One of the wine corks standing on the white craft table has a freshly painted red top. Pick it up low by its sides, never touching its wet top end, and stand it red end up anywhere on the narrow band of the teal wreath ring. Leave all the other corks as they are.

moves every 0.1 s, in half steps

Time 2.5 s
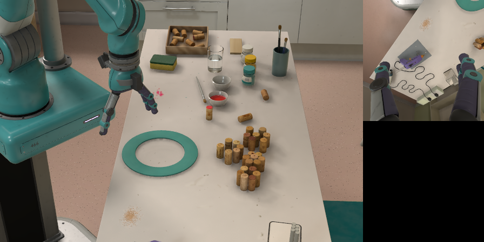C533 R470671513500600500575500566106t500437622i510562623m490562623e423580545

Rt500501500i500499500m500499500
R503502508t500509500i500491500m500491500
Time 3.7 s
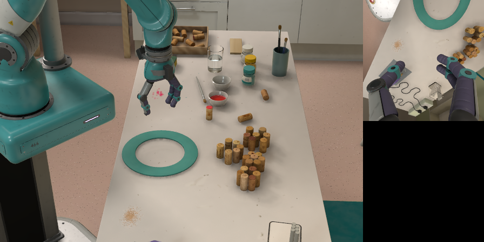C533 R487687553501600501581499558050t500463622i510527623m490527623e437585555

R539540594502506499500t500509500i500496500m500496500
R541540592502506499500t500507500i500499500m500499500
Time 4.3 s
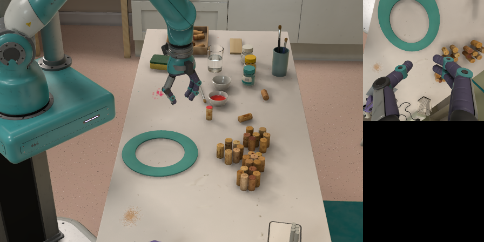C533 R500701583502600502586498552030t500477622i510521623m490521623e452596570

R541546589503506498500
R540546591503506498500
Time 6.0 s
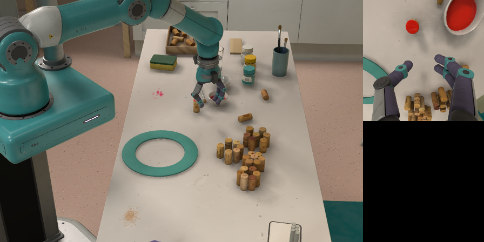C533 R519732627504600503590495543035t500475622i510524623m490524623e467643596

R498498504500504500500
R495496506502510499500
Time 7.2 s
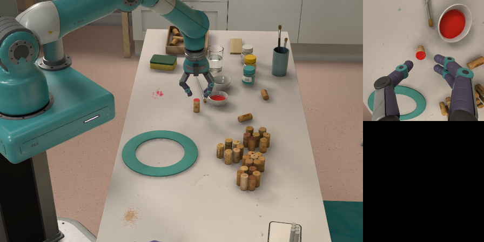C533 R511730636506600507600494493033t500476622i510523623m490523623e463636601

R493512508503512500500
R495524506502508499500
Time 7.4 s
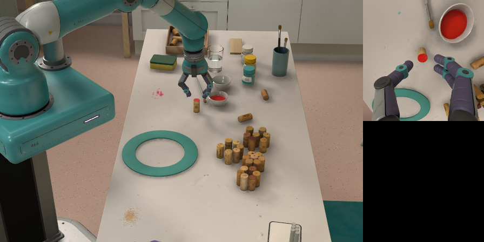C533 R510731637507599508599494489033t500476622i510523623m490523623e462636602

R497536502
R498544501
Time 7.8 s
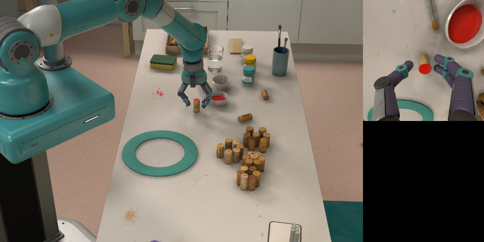C533 R510740638507599508599494488033t500476622i510523623m490523623e463643603

R500522500
R500514500
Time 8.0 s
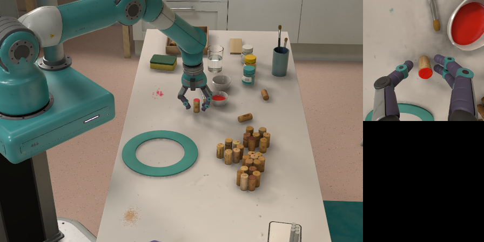C533 R510742638507599508599494488033t500476622i510523623m490523623e463646603

hold
hold
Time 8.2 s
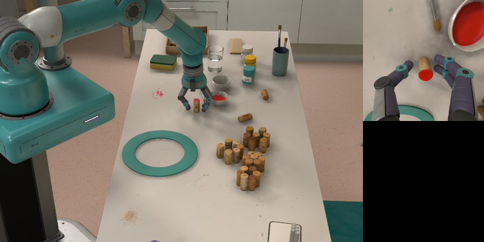C533 R510743638507599508599494488033t500476622i510523623m490523623e463647603

hold
Rt500505500i500495500m500495500
hold
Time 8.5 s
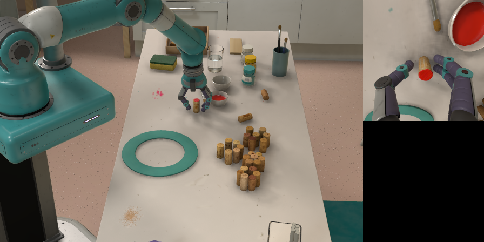C533 R510743638507599508599494488029t500478622i510521623m490521623e463646603

Rt500505500i500495500m500495500
Rt500505500i500495500m500495500
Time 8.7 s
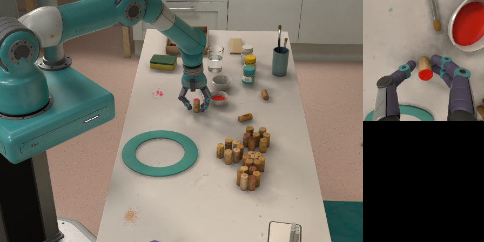C533 R510743638507599508599494488023t500481622i510519623m490519623e463646603

Rt500505500i500495500m500495500
Rt500505500i500495500m500495500
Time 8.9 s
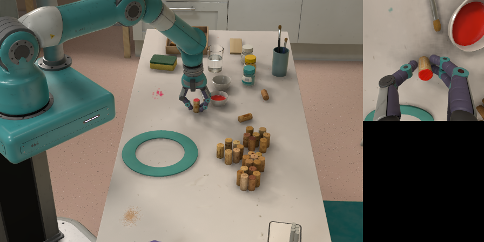C533 R510743638507599508599494488017t500484622i510516623m490516623e463646603

Rt500505500i500495500m500495500
Rt500505500i500495500m500495500
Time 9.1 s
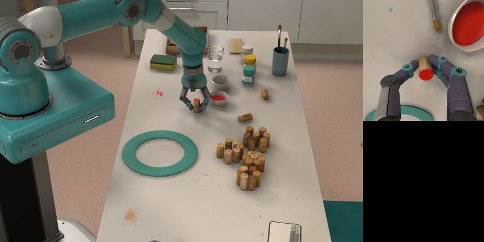C533 R510743638507599508599494488013t500486623i510513624m490514624e463646603

Rt500501500i500497500m500499500
R500502500t500504498i500498499m500497499
Rt500507497i500496498m500495498
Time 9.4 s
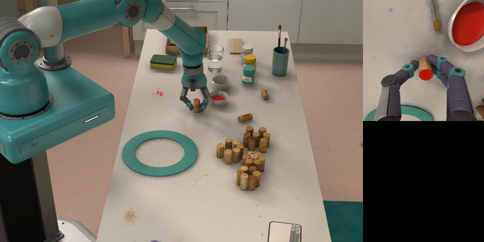C533 R510743638507599508599494488013t500486623i510513624m490514624e463646603

hold
R499494498t500507497i500495498m500495498
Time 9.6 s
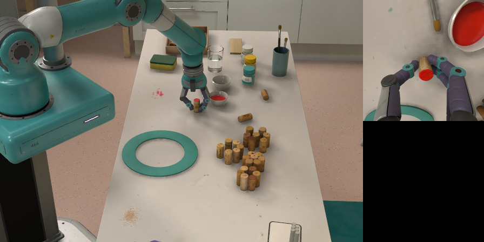C533 R510743638507599508599494488012t500487622i510513623m490513623e463647603

R499482498
R495468494
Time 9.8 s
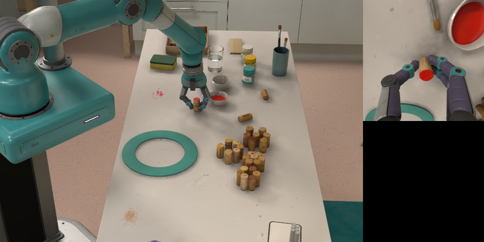C533 R509741637507599508599494488012t500487622i510513623m490513623e463645603

R488456484
R473454468
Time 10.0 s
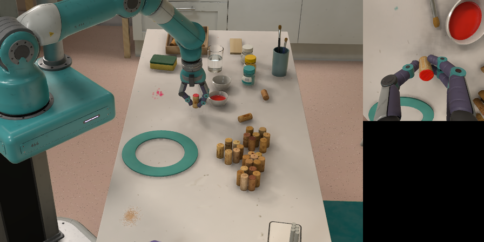C533 R508737636507599508599494488012t500487622i510513623m490513623e463639602

R455458449
R443470433
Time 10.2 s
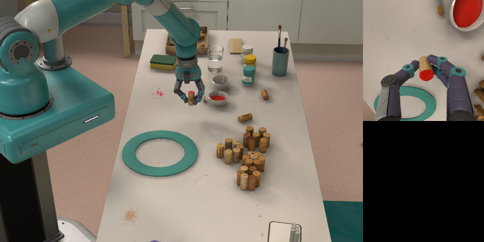C533 R504732631508599508599493488012t500487622i510513623m490513623e461629600

R435484422
R433500420
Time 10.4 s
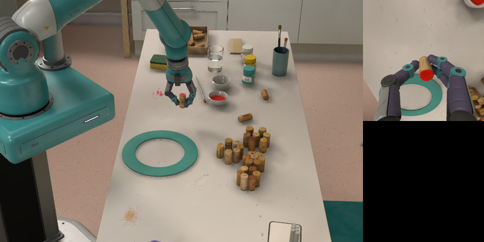C533 R497730622508599508599493488012t500487622i510513623m490513623e460621596

R437512425
R447522437
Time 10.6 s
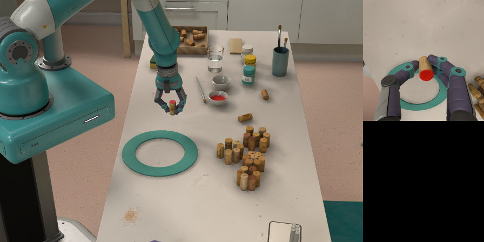C533 R490731614508599508599493488012t500487622i510513623m490513623e459617594

R459528453
R471528469
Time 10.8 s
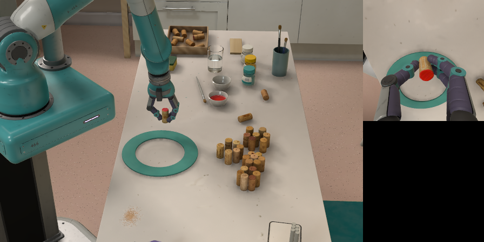C533 R485734609508599508599493488012t500487622i510513623m490513623e460617592

R485524484
R495516494
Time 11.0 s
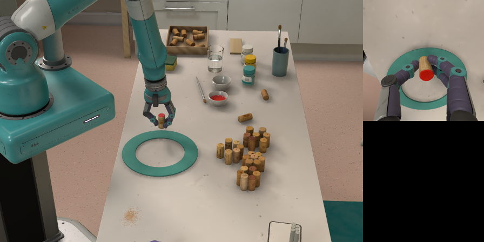C533 R484737607507599508599494488012t500487622i510513623m490513623e461618592

hold
hold
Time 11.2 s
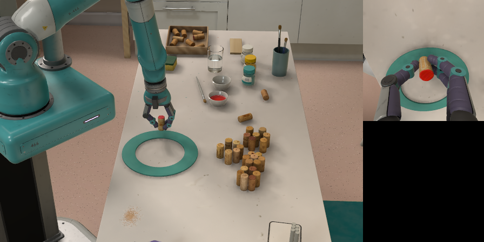C533 R483738607507599508599494488012t500487622i510513623m490513623e461619592

hold
R500506500
R500514500
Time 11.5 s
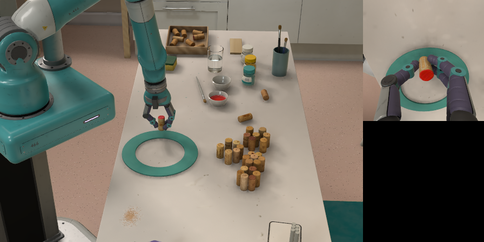C533 R483738607507599508599494488012t500487622i510513623m490513623e462619592

R500516500
R500514500
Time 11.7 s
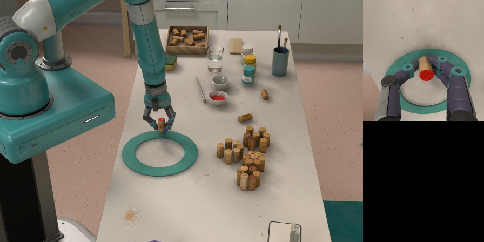C533 R484740607507599508599494488012t500487622i510513623m490513623e462621593

R499510498
R500508500
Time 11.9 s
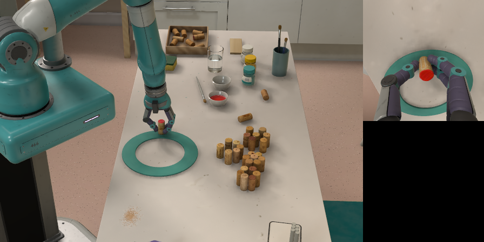C533 R483741607507599508599494488012t500487622i510513623m490513623e463622593

hold
R500500500
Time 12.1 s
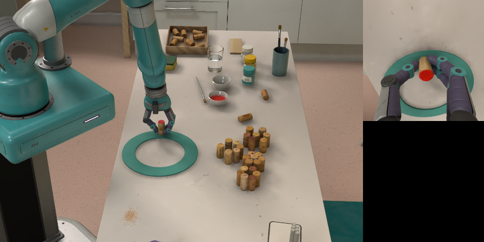C533 R483742607507599508599494488012t500487622i510513623m490513623e463622593

hold
hold
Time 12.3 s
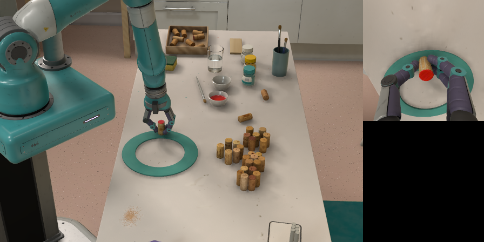C533 R483742607507599508599494488012t500487623i510513623m490513623e463622593

Rt500505499i500496499m500496499
Rt500502500i500499500m500499500
Rt500499500i500501500m500501500
Rt500498500i500502500m500502500
Rt500497500i500503500m500503500
Rt500496500i500504500m500505500
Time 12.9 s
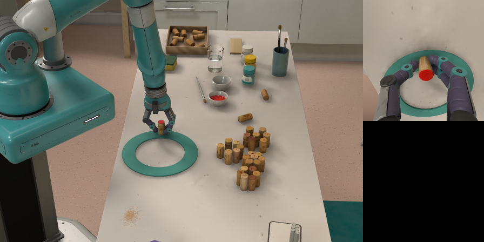C533 R483742607507599508599494488016t500485623i510515623m490515623e463622593

Rt500490500i500510500m500509500
hold
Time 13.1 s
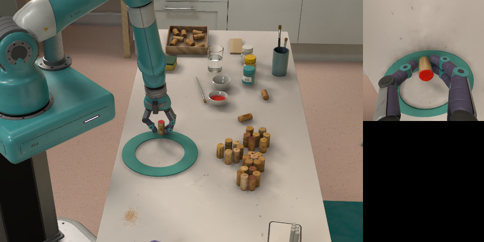C533 R483742607507599508599494488023t500481623i510518623m490519623e463622593

Ri500506500
hold
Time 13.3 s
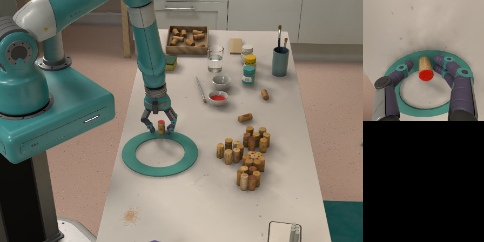C533 R483742607507599508599494488033t500476623i510523623m490523623e463622593

hold
hold
R500498500
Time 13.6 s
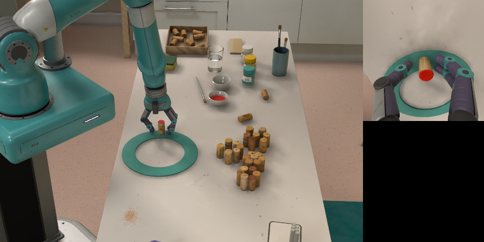C533 R483742607507599508599494488035t500475623i510524623m490524623e463622593

R499490498
R499480498
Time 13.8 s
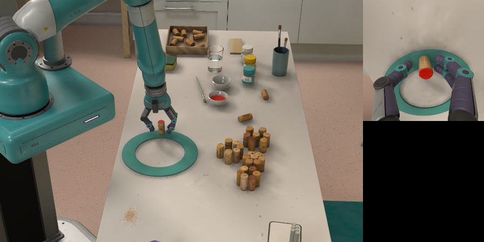C533 R483740607507599508599494488035t500475623i510524623m490524623e463621593

R499464498
R498450497
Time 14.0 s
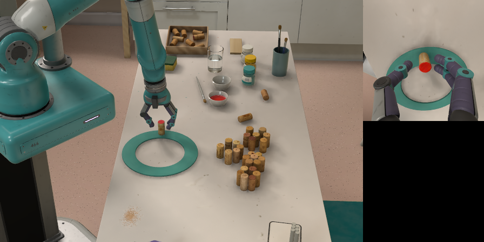C533 R483736607507599508599494488035t500475623i510524623m490524623e461618592

R498432497
R498422497
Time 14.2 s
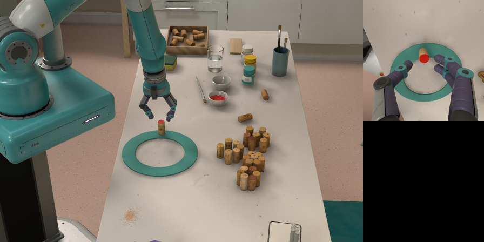C533 R483728606507599508599494488035t500475623i510524623m490524623e458612590

R499424498
R499434498
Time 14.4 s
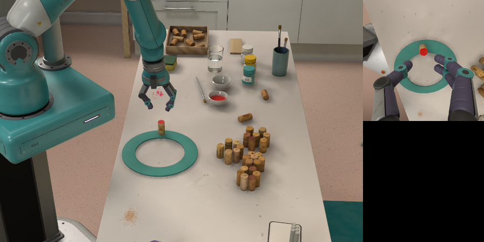C533 R483720606508599508599493488035t500475623i510524623m490524623e454605588

R500454500
R500472500
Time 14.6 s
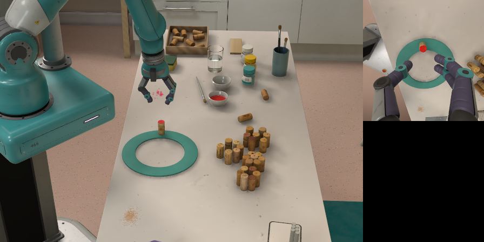C533 R483715606507599508599493488035t500475623i510524623m490524623e452601586

R500486500
hold
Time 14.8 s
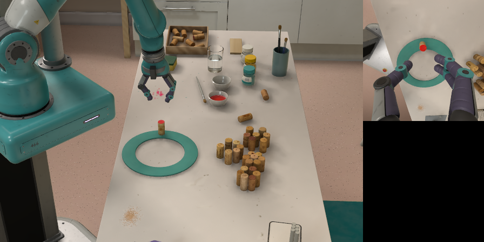C533 R483714606507599508599494488035t500475623i510524623m490524623e451600586

hold
hold
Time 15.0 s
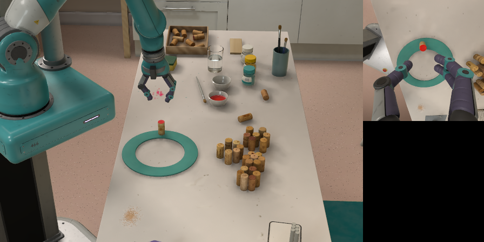C533 R483714606507599508599494488035t500475623i510524623m490524623e451600586

hold
hold
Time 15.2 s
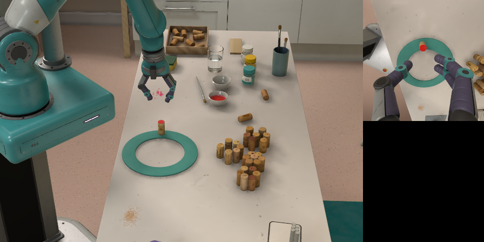C533 R483714606507599508599494488035t500475623i510524623m490524623e451600586

hold
hold
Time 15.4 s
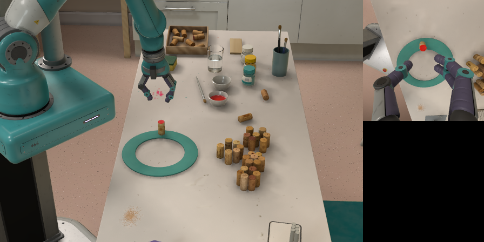C533 R483714606507599508599494488035t500475623i510524623m490524623e451600586

hold
hold
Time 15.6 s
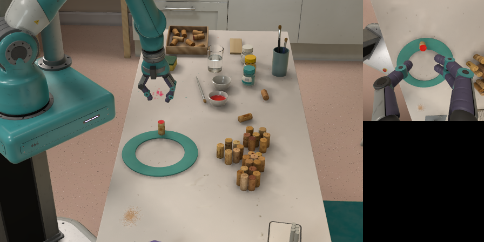C533 R483714606507599508599494488035t500475623i510524623m490524623e451600586

done
